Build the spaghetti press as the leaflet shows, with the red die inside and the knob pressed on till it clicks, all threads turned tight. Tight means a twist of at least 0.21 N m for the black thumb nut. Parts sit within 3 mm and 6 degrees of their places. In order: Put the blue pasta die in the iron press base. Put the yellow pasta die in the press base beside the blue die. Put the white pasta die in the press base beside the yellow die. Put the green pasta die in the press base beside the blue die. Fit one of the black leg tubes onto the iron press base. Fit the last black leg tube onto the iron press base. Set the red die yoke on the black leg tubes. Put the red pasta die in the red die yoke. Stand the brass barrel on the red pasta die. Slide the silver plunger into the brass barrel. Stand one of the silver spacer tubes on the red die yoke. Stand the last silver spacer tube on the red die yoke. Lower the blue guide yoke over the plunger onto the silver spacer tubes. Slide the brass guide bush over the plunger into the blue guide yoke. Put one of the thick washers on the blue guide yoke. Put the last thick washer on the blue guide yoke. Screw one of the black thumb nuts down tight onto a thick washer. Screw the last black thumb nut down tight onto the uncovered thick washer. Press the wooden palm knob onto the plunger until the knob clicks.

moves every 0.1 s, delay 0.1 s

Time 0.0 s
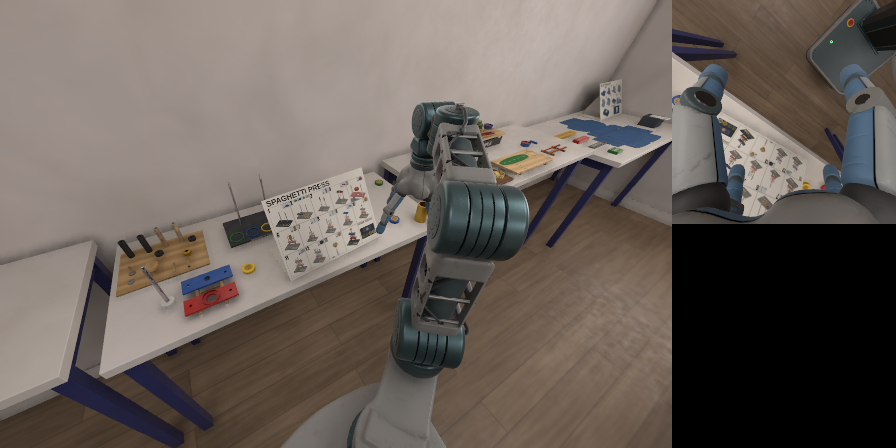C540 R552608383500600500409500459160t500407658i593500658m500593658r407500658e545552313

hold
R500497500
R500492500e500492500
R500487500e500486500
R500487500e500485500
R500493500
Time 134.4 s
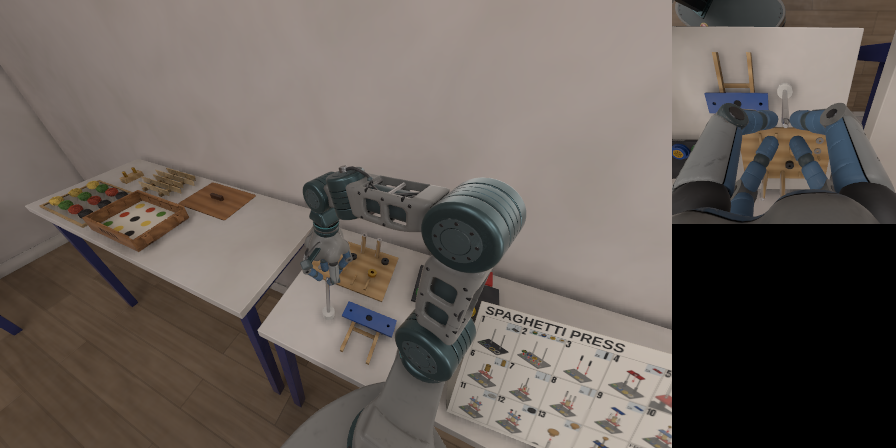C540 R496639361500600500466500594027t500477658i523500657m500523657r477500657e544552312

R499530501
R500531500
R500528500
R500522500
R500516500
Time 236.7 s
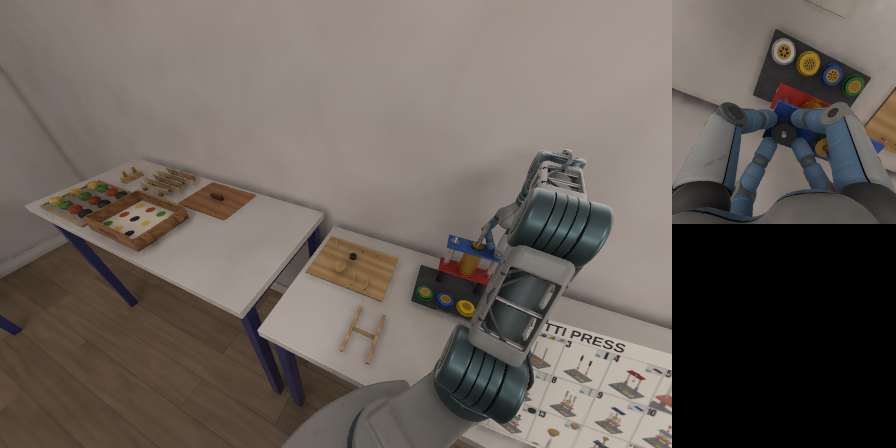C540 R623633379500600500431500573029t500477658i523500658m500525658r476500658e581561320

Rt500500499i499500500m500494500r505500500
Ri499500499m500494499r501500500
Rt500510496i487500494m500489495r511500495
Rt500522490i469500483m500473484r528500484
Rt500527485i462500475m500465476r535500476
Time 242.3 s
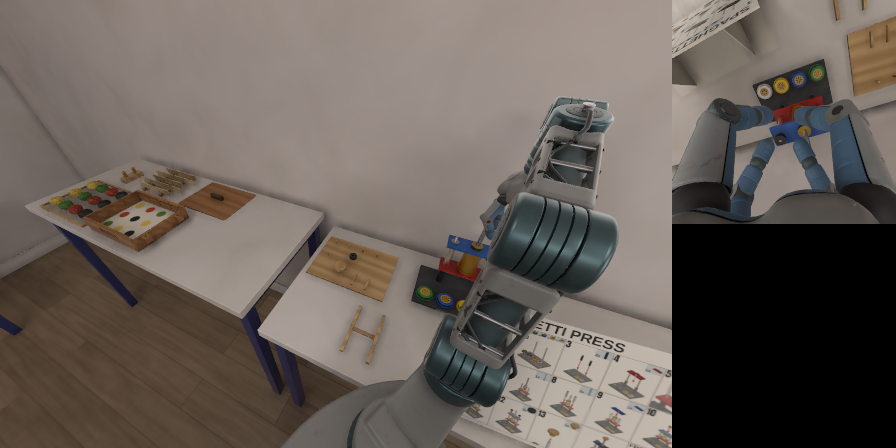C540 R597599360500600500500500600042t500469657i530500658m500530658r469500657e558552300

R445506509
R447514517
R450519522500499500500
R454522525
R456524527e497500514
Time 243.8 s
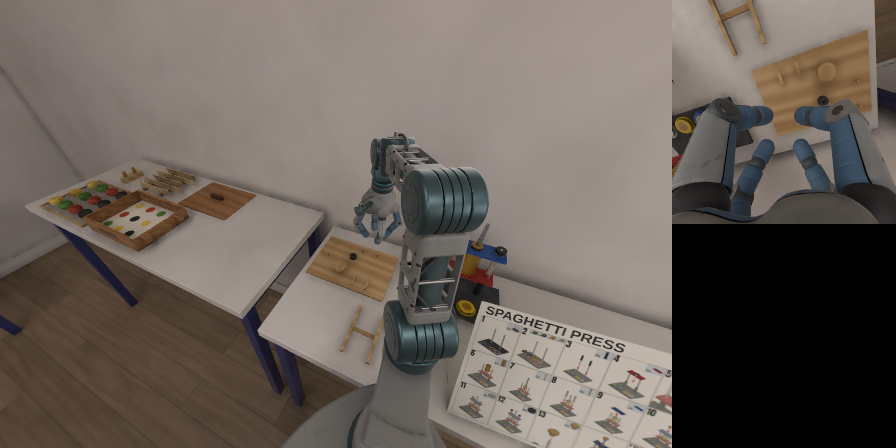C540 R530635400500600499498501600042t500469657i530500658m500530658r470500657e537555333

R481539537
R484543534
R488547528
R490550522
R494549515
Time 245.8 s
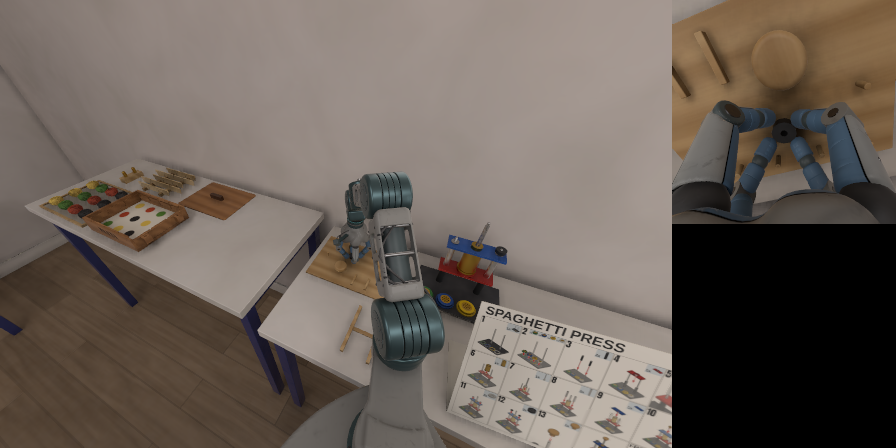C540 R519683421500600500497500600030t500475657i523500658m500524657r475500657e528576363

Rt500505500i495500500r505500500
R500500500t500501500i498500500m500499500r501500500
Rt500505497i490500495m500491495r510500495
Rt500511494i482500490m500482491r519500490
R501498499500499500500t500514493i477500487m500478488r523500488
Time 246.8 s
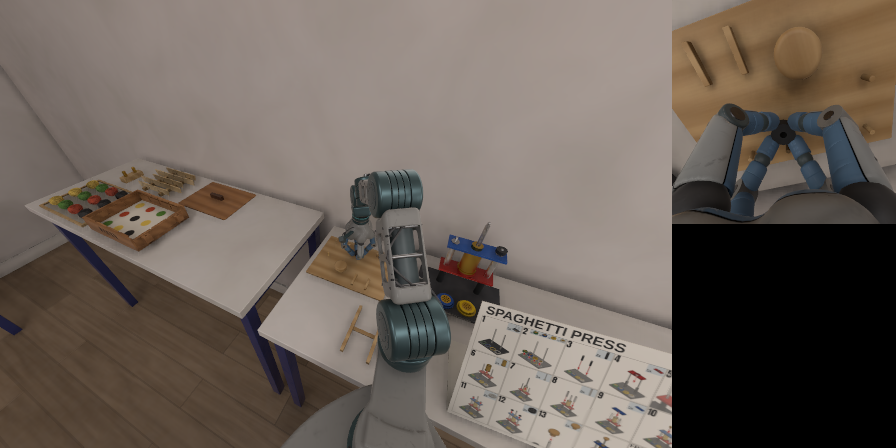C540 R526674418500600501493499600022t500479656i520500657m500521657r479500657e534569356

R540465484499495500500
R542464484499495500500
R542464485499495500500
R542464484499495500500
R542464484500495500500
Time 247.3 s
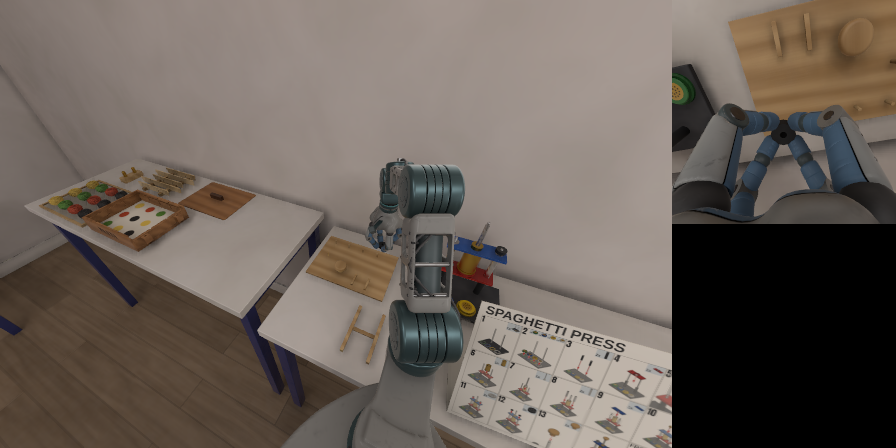C540 R548655410500600500484500599022t500479656i520500657m500521657r479500657e546560342

R541464484500495500500
R541464485499495500500
R542465485499495499500
R543466484500495499500
R543467483500495500500
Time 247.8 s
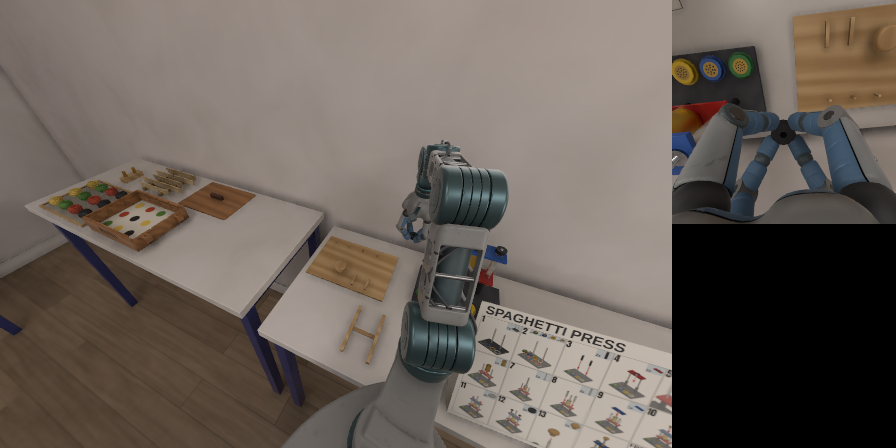C540 R570636401500600500475500597022t500479656i520500657m500521657r479500657e555557331

R544470483499496500500
R543475485499496500500
R538483486500496500500
R528498489500497500500
R517507493500498500500
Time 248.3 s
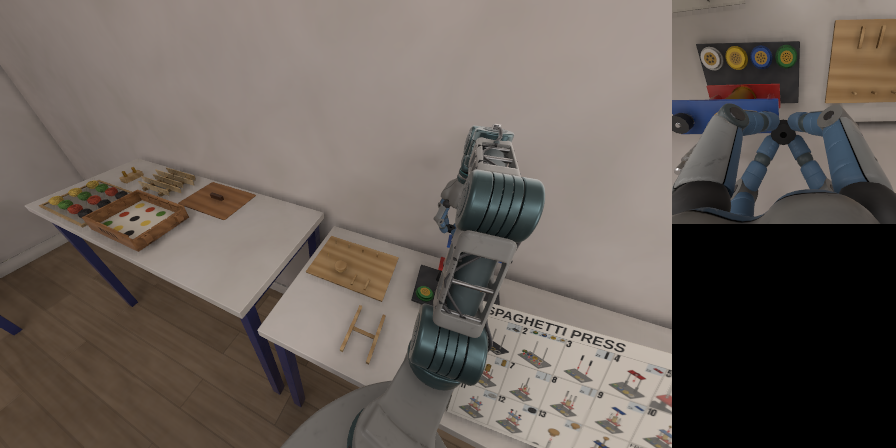C540 R591623393500600501467499594022t500479656i520500657m500521657r479500657e563557326

R507507498
hold
R500500500500500499500
hold
hold
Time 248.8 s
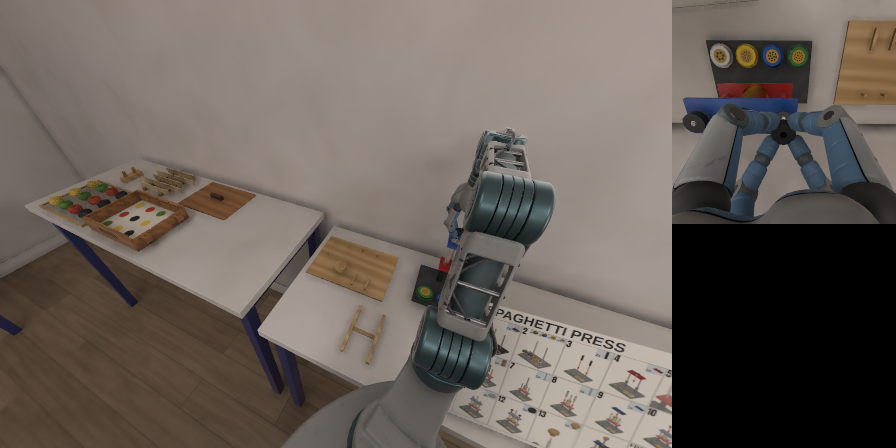C540 R595626392500600500466500594022t500479656i520500657m500521657r479500657e564557326

hold
R500501500
R500503501
R500504501
R499505500
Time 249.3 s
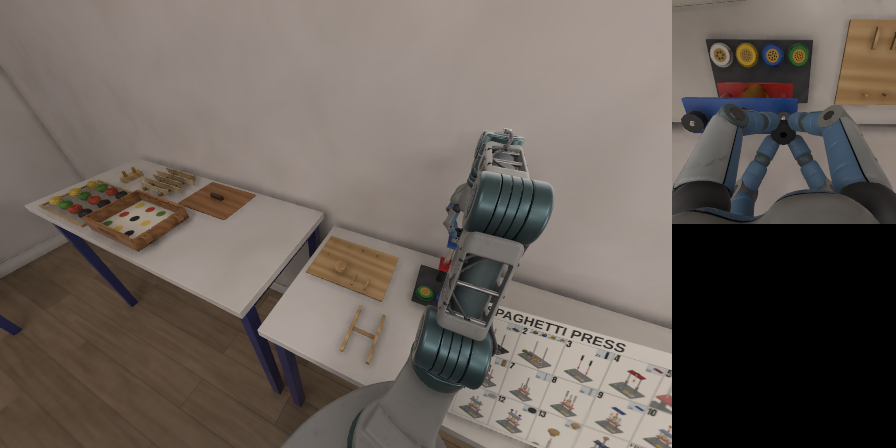C540 R595627392500600500466500594022t500479656i520500657m500521657r479500657e564557326

R499505499
R500506500
R501506500
R500506500
R500505500
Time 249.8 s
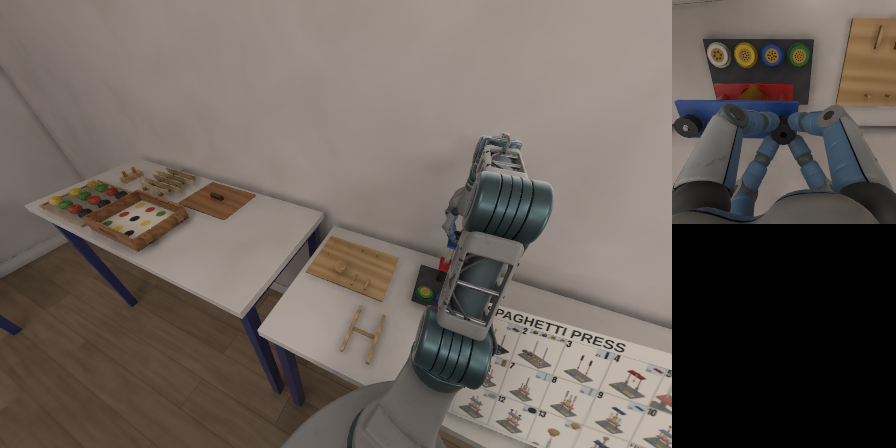C540 R594630392500600500466500594022t500479656i520500657m500521657r479500657e564557326

R500505500
R500504500
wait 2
R500501500t500508496i485500492m500486493r515500493
R500502500t500502499i496500498m500497498r504500498
R501503500t500498500i502500500m500502500r498500500
R501504501t500497500i503500500m500503500r496500500
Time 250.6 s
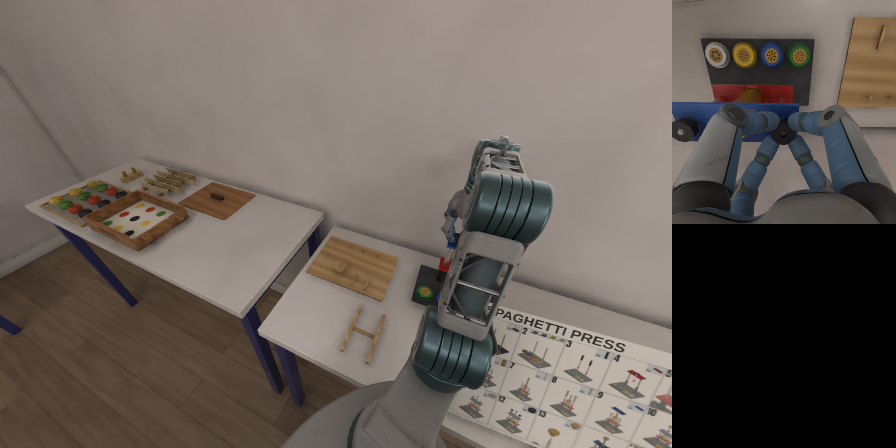C540 R594631392500600501466500594024t500478657i521500657m500522657r478500657e565557327

R503504506t500496500i504500500m500504500r496500500
R503502510
R490500508t500498500
R478499501e493496495
R484500486
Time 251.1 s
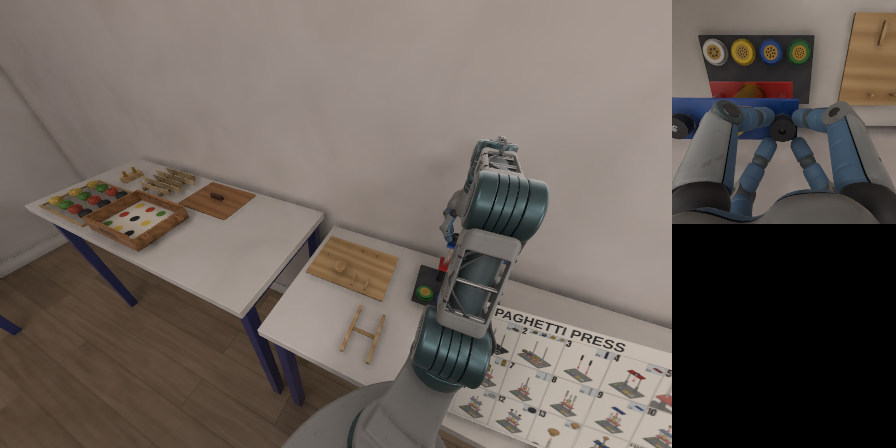C540 R593633394500600500466500594037t500469658i526500658m500526657r474500657e563557328

R503500473t500506498
R522501480r507500498
R530500501t500501500r511500497
R521501523m500493498r505500498
R501501530m500490497r501500500
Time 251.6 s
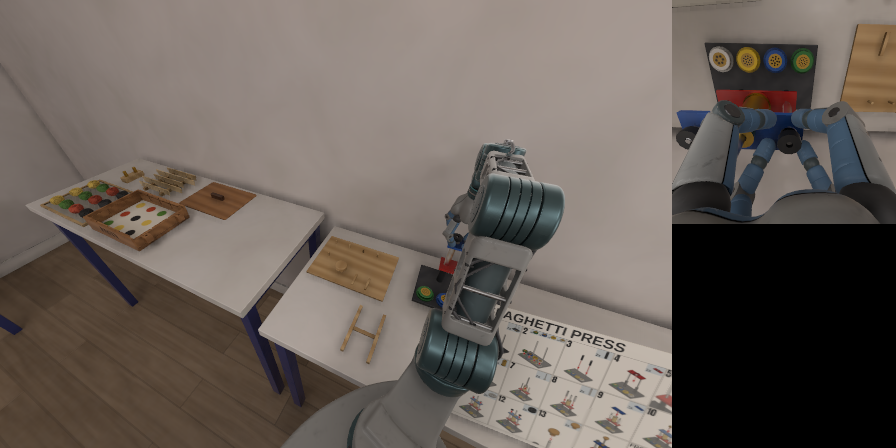C540 R599632390500600500465500594039t500474656i528500658m500532659r474500657e568558327

R478500520m500494498r499500500
R469502501i487500497m500499500
R478501478i492500497
R497500471t500508497i498500499
R521501481i501500500
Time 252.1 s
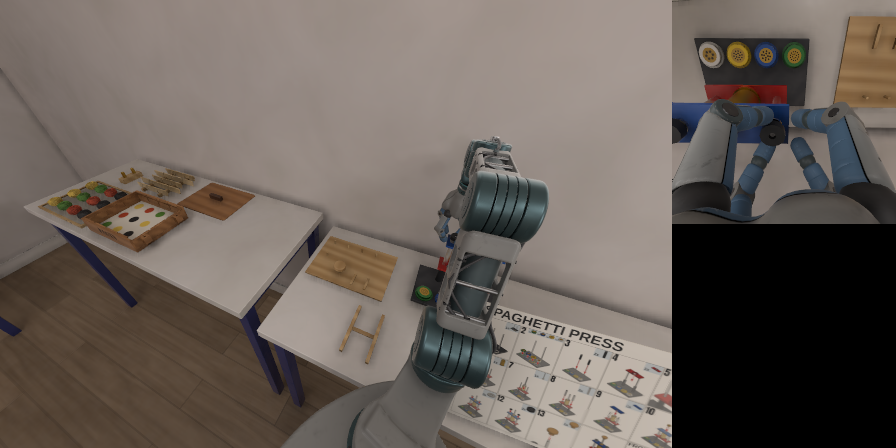C540 R591632391501600501465499594033t500473657i524500657m500526657r465500659e564556323

R530501501t500501500r510500498
R521501522t500499501
R501501530m500490497r501500500
R479500520i493500498
R469502500i488500497m500498499
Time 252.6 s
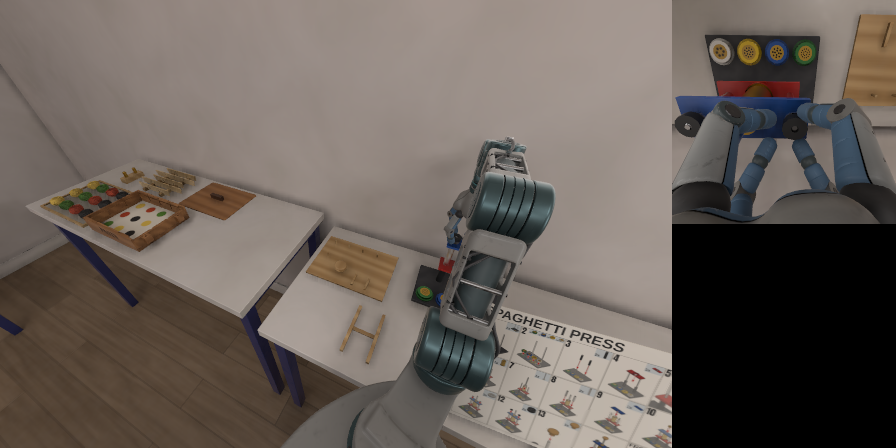C540 R597632396500600500466500594034t500472657i532500659m500526657r474500657e566559331

R478501478i492500498m500501500
R497500471t500508497i498500499e500491472
R521501481i501500500r507500498
R531501501t500501500r511500497
R521501523t500499500m500493498r505500498
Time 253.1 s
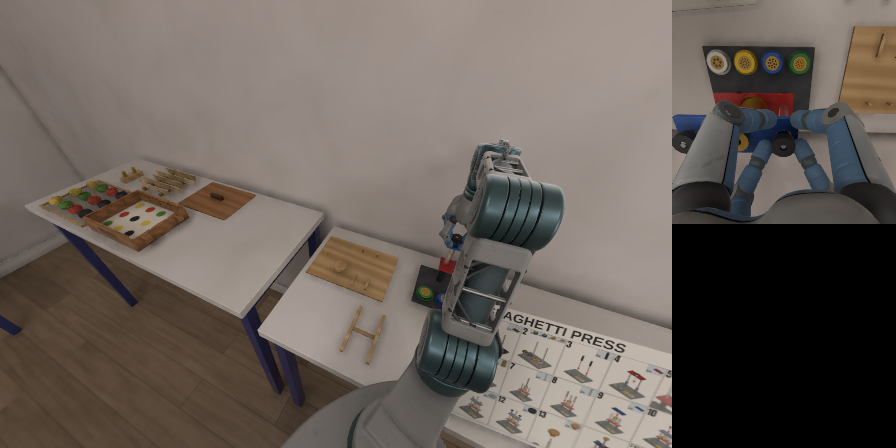C540 R595632389500600501464499593040t500476656i524500657m500535659r471500658e567557325

R501502530m500489497r501500499
R479501520t500499500i493500498m500494498r499500500
R469502500i487500497m500499500
R478500479t500501500i494500498
R497500471t500506498i494500497m500496498r506500498
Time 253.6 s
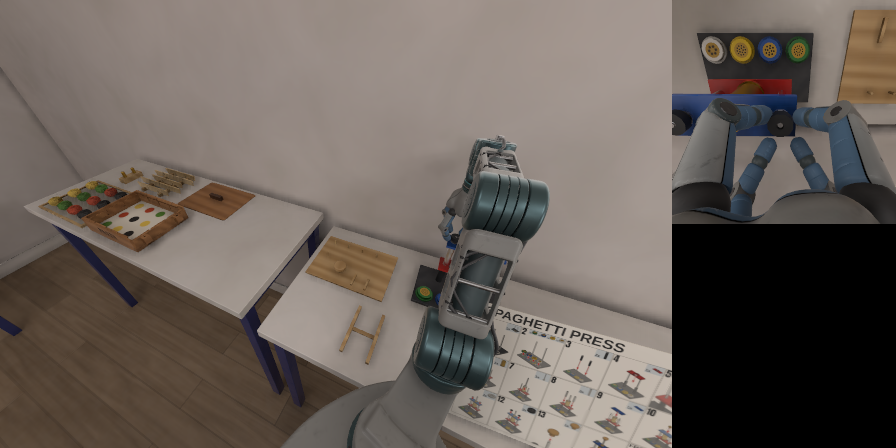C540 R591633394500600500466500594036t500470657i525500657m500525656r471500657e563557326

R521501481t500507497i491500495m500490495r518500493
R530501501t500500501i504500501m500503501r508500498
R521501521i507500503r502500500
R503501529i508500503r496500502
R480501520r497500501
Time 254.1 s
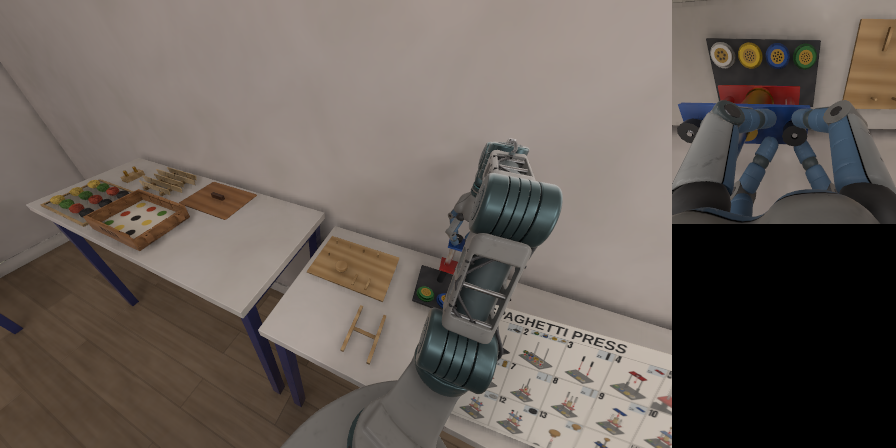C540 R598632393499600500465500594037t500473657i535500659m500529658r475500657e567559330

R469503500i492500498
R478501477t500504499
R498500470t500506498
R522501481
R531500501r510500498
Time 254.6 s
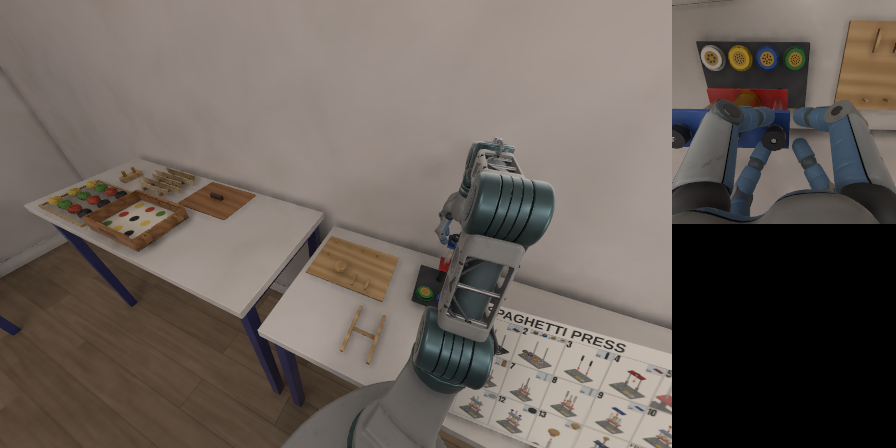C540 R593633388501600501465500594038t500472657i528500657m500529658r467500659e564556323

R521501523t500499500r504500499
R500501530t500499500m500492498r501500500
R477500520e494503510
R469502500i490500498m500499500r499500500
R480500477t500506499i496500499
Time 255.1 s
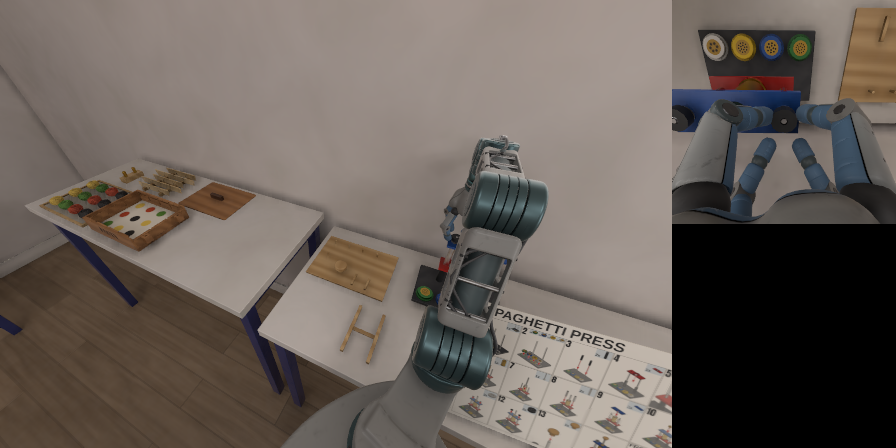C540 R594633395500600500466500594043t500466659i529500658m500528657r473500657e565558328

R499500470t500507499i499500500
R522501481i501500500r506500498
R532500501t500501500r510500497
R521500523t500499500r505500499
R500501530m500492497r501500500
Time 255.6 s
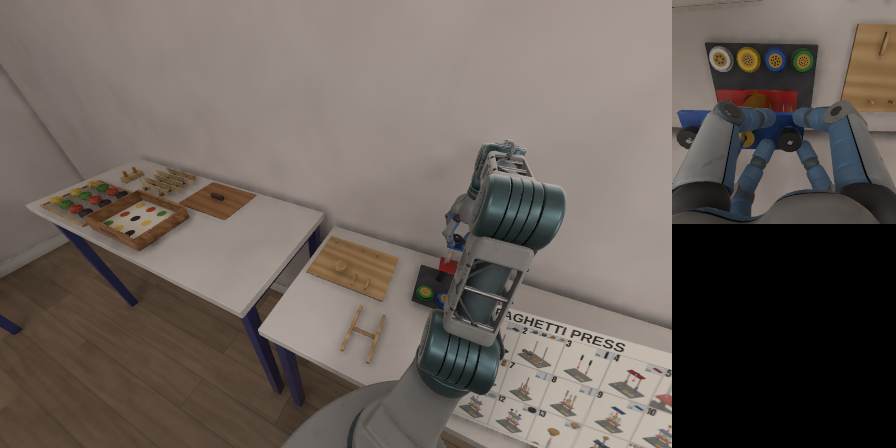C540 R599632390500600500465500594041t500473657i529500658m500533659r472500657e568558327

R477500520i494500499m500496499
R469502501i489500497m500499499
R481501483i496500499
R500500480t500507498m500501500
R512500489i501500500
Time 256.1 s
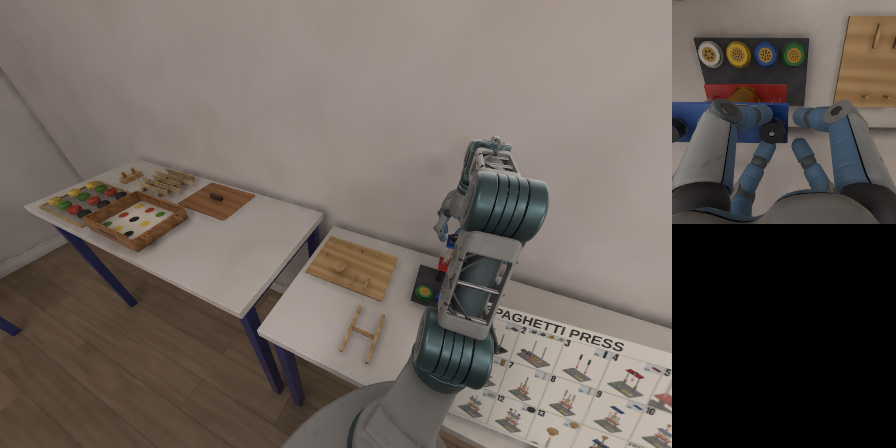C540 R592632392501600501465499594038t500471658i527500657m500527657r467500659e564556325

R511500501t500501499r506500498
R504500507t500499500r503500499
hold
hold
hold
